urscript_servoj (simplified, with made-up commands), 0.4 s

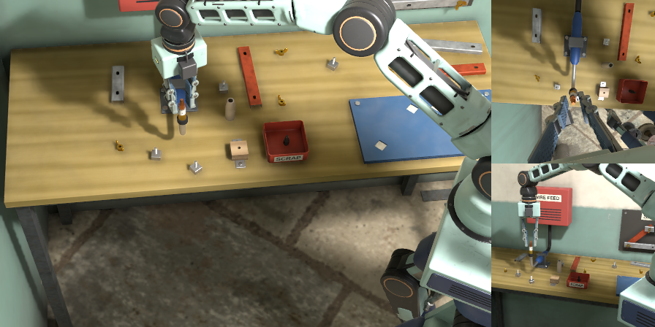R joints 12 58 21 54 -19 71 -133, 686 -31 978, -1 0 -100, -66 -75 1, 26. Torso joints 403. Camera 192 936 2342, 19 -53 -83, -92 -39 4
servoj([0.2064, 1.0092, 0.3611, 0.9436, -0.3242, 1.2435, -2.3241])
rq_move(208)
set_torso([0.403])

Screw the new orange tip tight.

servoj([0.2108, 1.0085, 0.3700, 0.9473, -0.3311, 1.2429, -2.3699])
rq_move(255)
